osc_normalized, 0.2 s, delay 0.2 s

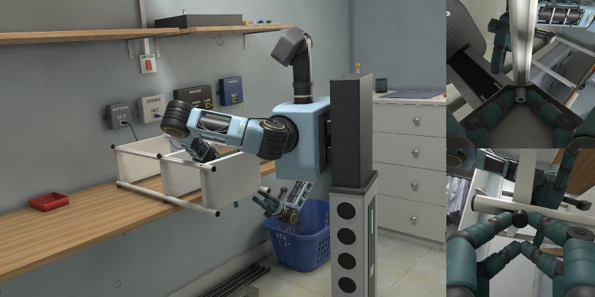R 263 -55 790, 21 73 65, 91 -39 15, 11, tips 18 -14 130, 19 13 131, -19 5 128, -19 -6 128. L 285 -38 834, -54 -55 -63, -17 -67 73, 112, tips 19 92 115, 19 -92 115, -19 -12 132, -19 13 133. Base. Camera -421 1307 1346, 50 -83 -23, -86 -50 -8

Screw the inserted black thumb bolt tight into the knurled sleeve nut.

[-0.043, -0.010, 0.018, 0.117, 0.470, 0.474, 1.00, 0.000, 0.000, 0.000, 0.000, 0.000, 0.000, 0.000, 0.000, 0.000, 0.000, 0.000, 0.000, 0.000, 0.000, 0.000, 0.000, 0.000, 0.000, -1.00, 0.000, 0.000, 0.000, 0.000, 0.000, 0.000, 0.000, 0.000, 0.000, 0.000, 0.000, 0.000, 0.000, 0.000, 0.000]
